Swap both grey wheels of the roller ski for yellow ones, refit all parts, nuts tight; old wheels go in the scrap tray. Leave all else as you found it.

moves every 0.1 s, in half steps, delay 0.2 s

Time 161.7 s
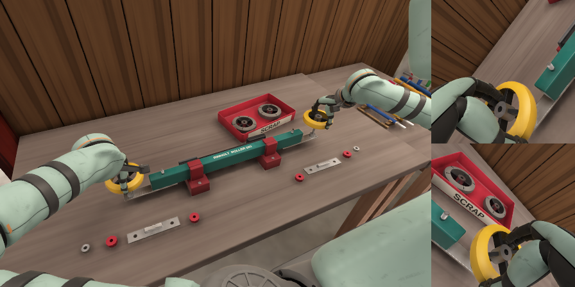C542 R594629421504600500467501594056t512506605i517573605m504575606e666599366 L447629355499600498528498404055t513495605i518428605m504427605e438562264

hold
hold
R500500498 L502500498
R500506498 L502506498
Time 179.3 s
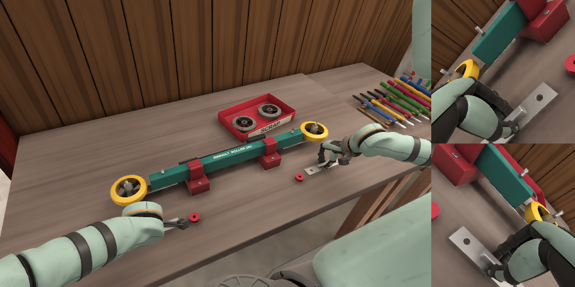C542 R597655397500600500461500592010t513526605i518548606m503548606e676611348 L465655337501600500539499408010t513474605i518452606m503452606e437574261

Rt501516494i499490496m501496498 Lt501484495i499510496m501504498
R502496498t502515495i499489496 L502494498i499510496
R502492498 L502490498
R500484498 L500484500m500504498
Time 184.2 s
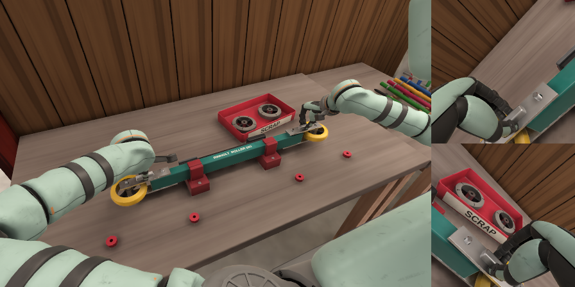C542 R582633421497600505463494593008t513528604i517547606m504549605e659605368 L457634365502600501544500410007t513472604i517452605m504451605e439568277

R498496498
R498492498
R500494498
R504494496
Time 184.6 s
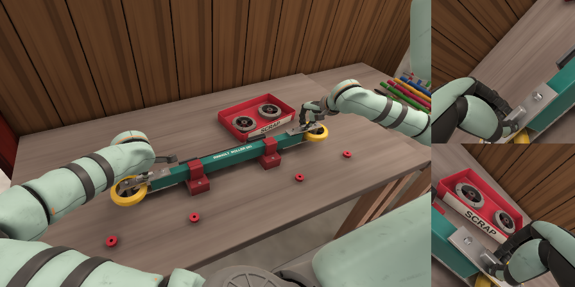C542 R582633421497600505463494593008t512528604i517547606m504549605e659605368 L457634365502600501544500410007t513472604i517453605m504451605e439568277

R502496498
R500498502
R500498500
R500496496
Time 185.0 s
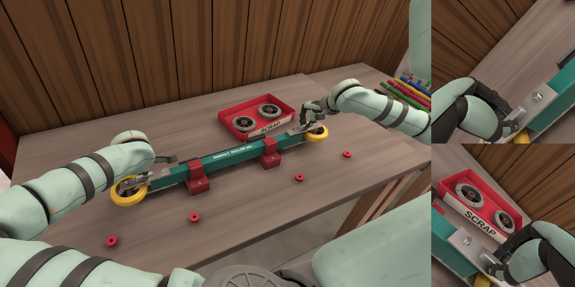C542 R582633421497600505463494593008t513528604i517547606m504549605e659605368 L457634365502600501544500410007t513472604i517453605m504451605e439568277

R502496496
R504498500
R502502500
R500504498
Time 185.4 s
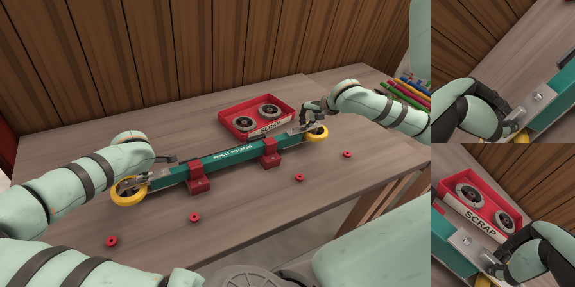C542 R582633421497600505463494593008t513528604i517547606m504549605e659605368 L457634365502600501544500410007t513472604i517453605m504451605e439568277

hold
R500498498
Rt504515495i500490496m499496498
hold
Rt503511497i500492498m500497499 Lt501489497i500507498m500503499
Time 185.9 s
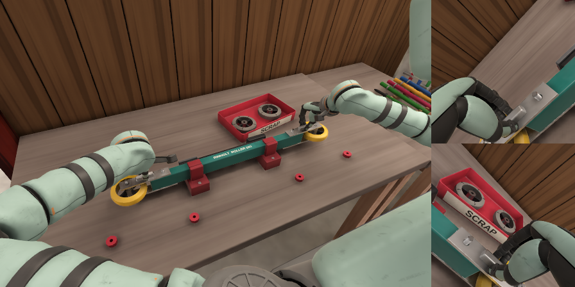C542 R582634421497600505463494593008t513528604i518547606m504549605e659606367 L457634365502600501544500410007t513472604i517453605m504451605e439568277

Rt501504499i499497499m501499500 Lt500496499i500502499m500501499
R500496498t500499500i499500500m501501500 L500496500t500501500i500499500m500499500
R500494498t500499500i499501500m500501500 L500494500t500501500m500499500
Rt500498500i499502500m500502500 L502492498t500502500i500498500m500498500
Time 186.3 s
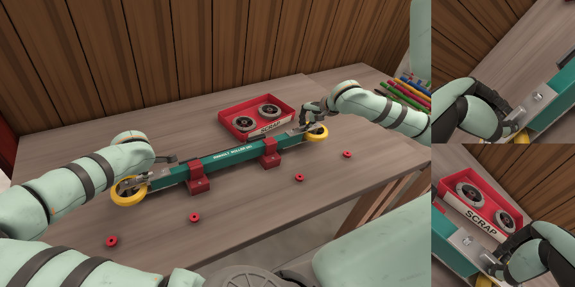C542 R582633421497600505463494593010t513527605i518548606m504549605e659606368 L457634365502600501544500410009t513473605i518451606m504451605e439568277

R502490498t500498500i500503500m500503500 L502490498t500502500i500498500m500497500
R502486498t500495500i500507499m500506500 L502488498t500505500i500493500m500494500
R500482498t500491500i500512499m500510500 L502482498t500508500i500489500m500491500
R500476496t500494500i500510499m500508500 L502476496t500506500i500491500
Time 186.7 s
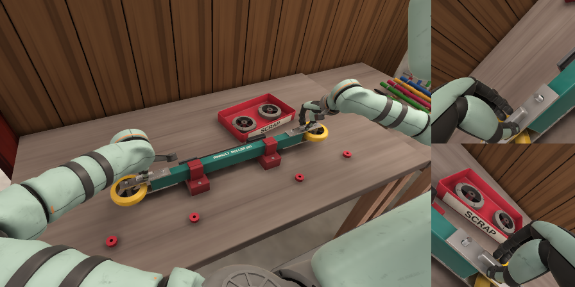C542 R582632421497600505463494593016t513524605i517551606m504553605e659605368 L457632365502600501544500410016t513476605i518448606m503447605e439568276

R499470484i500506500e496494504 L513470491500498500500
R494470466498496500500 L529470482
R488482437498494498500 L556480468500496500500
R482494411498494498500 L579494455498496502500
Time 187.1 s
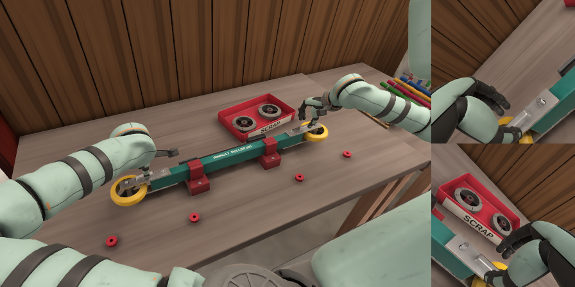C542 R581627417497600504462495592031t513518605i517561606m504561605e659603369 L460627363502600501545500411029t512481605i518439606m503440605e439565275

R482508401496494498500 L589510450498496502500
R480522401496494498500i500499500 L589522450500496500500e504510528
R480540405496494498500 L583538453500496500500
R483554415498494498500 L573554457498496500500
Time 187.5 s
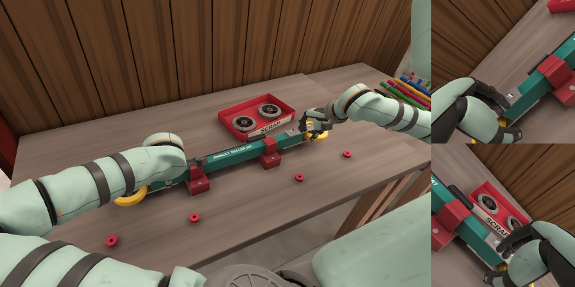C542 R577629397498600503458497591031t513518605i517561606m504561605e660604368 L478629353500600501548501412030t512482605i518439606m503440605e440566279

R488566437498494498500 L556568468498496500500
R491572458496494498500 L537572480498496500500
R495560478496494498500 L519558489
R499542490498494498500 L508540494500498500500
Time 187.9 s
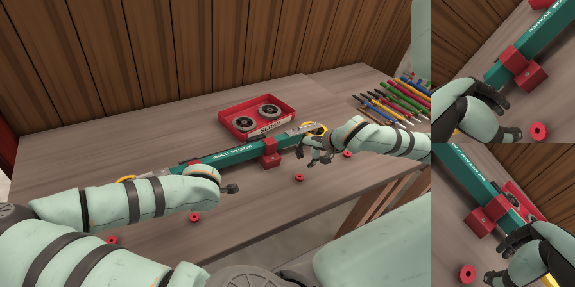C542 R574643383499600501454499589030t513518605i517560606m504561605e658614362 L491643346500600500551500414030t512482605i518439606m503440605e442577287

R500520496 L502518498
L502504498
hold
hold
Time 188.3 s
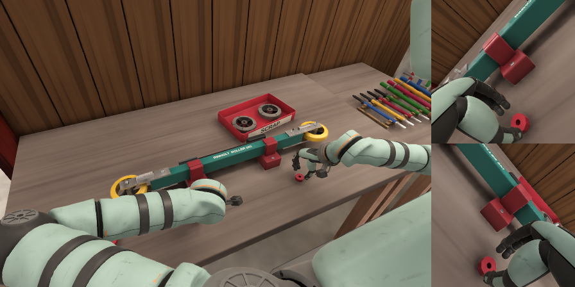C542 R573649382500600500452500588030t513518605i517560606m504561605e659617360 L492649345500600500551500414030t512482605i518439606m503440605e443582288

R502508500 L500506498
R502518500 L500518498
R500522500 L500522500
R500520498 L500520500
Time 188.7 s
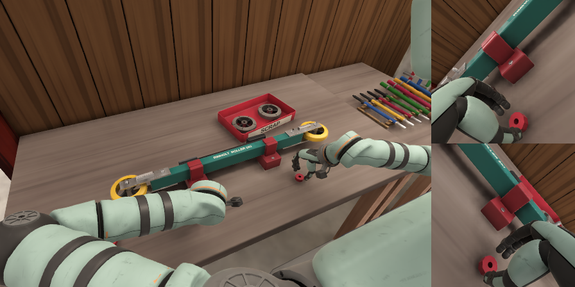C542 R574652382500600500452500588030t513518605i517560606m504561605e659618359 L492652345500600500551500414030t512482605i518439606m503440605e443583288

R502514498 L500514498e502506504
R502508500 L500508498
L500502498
R500498498 L502500498500498500500
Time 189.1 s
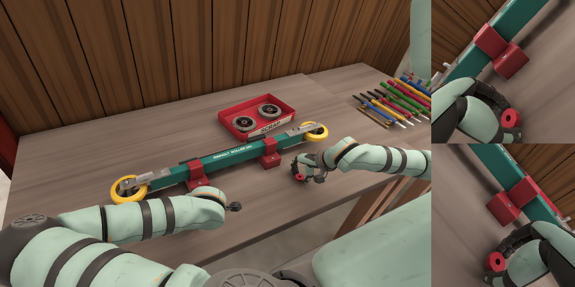C542 R574656382500600500452500588030t513518605i517560606m504561605e659619358 L491655346500600500551500414030t512482605i518439606m503440605e444585289

L502498498
hold
Rt500504500i500496500m500497500 Lt500496500i500504500m500502501
Rt500506500i500494500m500495500 Lt500494500i500506500m500504501
Rt500506500i500494500m500495500 Lt500494500i500506500m500505500
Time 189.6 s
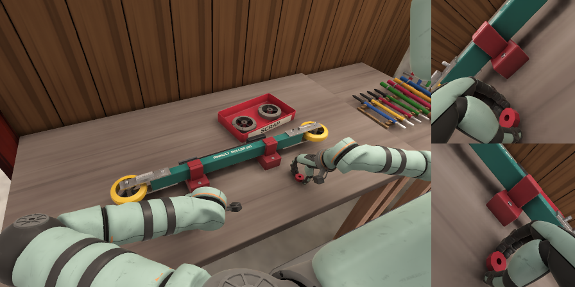C542 R574656382500600500452500588030t513518605i517560606m504561605e659619358 L492656345500600500552500415029t512482605i518439606m503440605e444586289

Rt500501500i500499500m500495500 Lt500499500i500502500m500506500
Rt500502499i500497499m500497500 Lt501495499i500504499m500502499
Rt501509498i500493498m500498499 Lt501488496i500509497m500503498
Rt502517495i500489497m500497498 Lt502481494i499512496m500504497
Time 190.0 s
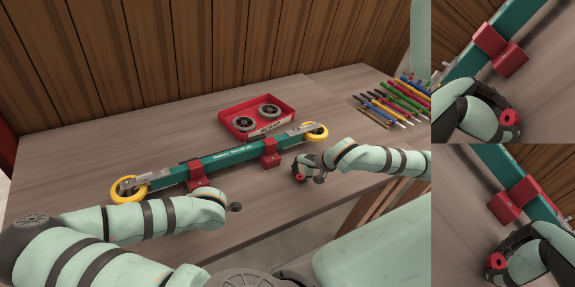C542 R574656382500600500452500588024t512520605i518557606m504556606e659619358 L492656345500600500552500415023t512479605i518443606m503444606e444586289

Rt502522493i500486496m500495498 Lt501485496i499509498m500504499
Rm500495498 Li499509497
R502494498t502519494m500494498 L500492498
R502488498 L500488498m501505498
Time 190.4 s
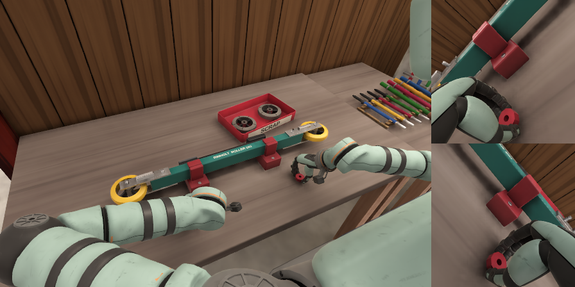C542 R574656382500600500452500588020t513523604i519555606m504556605e659619358 L492656346500600500552500415020t513477604i518444606m503444605e444586289

R500480498 L502482498
R500474498 L500474498
R500464500500498500500 L498464500
R500454502500496500500 L498452502500498500500
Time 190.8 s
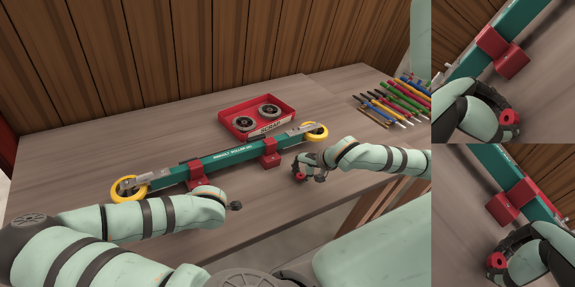C542 R574653382500600500452500588020t512523604i519555606m503556605e659618359 L492653345500600500552500415020t513477604i518444605m504444605e443583289

R499438514500496500500 L491436511500496500500
R498424528500494500500 L479424519500496500500
R497424546500494500500 L466426532500496500500
R496436562500494500500 L455436545500496500500e497452492
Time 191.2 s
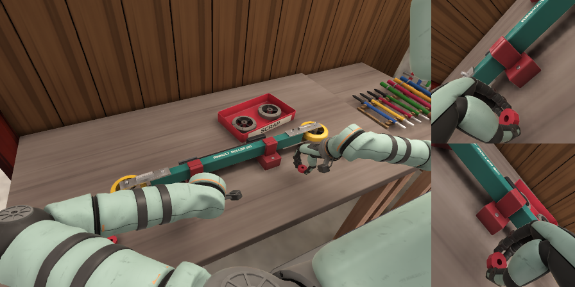C542 R573642385500600500449500586020t512523604i519555606m503556605e659611365 L490642347500600500554500416020t513477604i518445605m504444605e442575288

R495450576500494500500 L445452556500496500500e500464496
R493464585500494500500 L442466560500496500500
R493476581502494500500 L444476558502496500500
R494486570502494500500 L449486549502496502500t501484495i500509497
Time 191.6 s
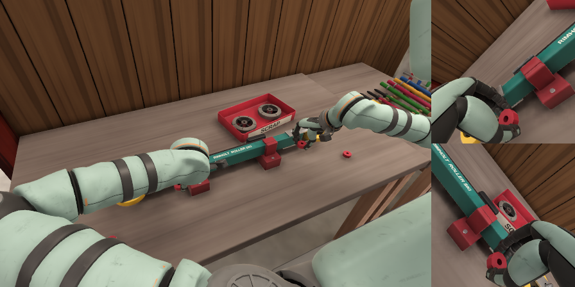C542 R572629400500600499445501584020t512523604i519555606m503556605e656603371 L479629358500600499556499417020t513477604i518445605m504444605e442567286

R497494552 L462492536502496502500t501482494i500511497m500505498
R498496532502496502500 L475496524t501481494m500506498
R499496514 L489496509500498500500
L498496500
